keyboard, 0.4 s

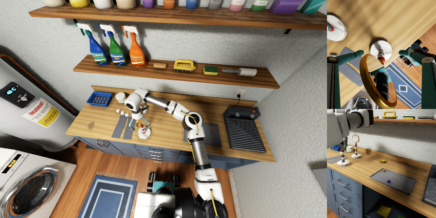R -180 789 405, 0 100 0, 12 0 -99, 116, tips 0 -65 200, 55 32 200, -56 32 200. Camera 970, 0 82 58, 100 0 0

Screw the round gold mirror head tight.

> d9 r44 s18 q2
